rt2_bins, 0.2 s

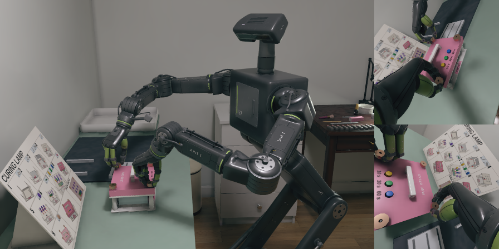R 581 -108 107, 0 0 -100, 84 54 0, 16, tips 15 30 124, 24 61 125, 6 63 125, -10 42 57, -22 42 51. L 512 85 106, 0 0 -100, -54 84 0, 17, tips 16 -31 124, 23 -64 125, 7 -61 125, -10 -41 57, -22 -41 52. Base. Camera 782 1142 661, -34 -89 -31, -93 36 -2

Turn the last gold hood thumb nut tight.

0 128 128 128 128 128 62 250 128 127 129 128 128 128 128 128 128 128 129 127 128 128 128 127 128 127 128 128 63 251 128 128 128 128 128 128 128 128 128 127 127 128 128 127 127 128 128 128
